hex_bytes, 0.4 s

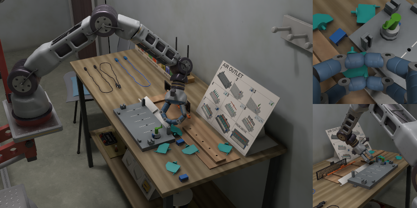R 52 938 1361, -18 78 -61, -96 -1 27, 0, tips 18 -7 130, 18 6 130, -18 8 131, -18 -6 132. Base. Camera 980, -1 52 85, 100 1 0

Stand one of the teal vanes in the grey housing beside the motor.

7D37FF838800800800FFF800800800800800800800800800800800800800800800
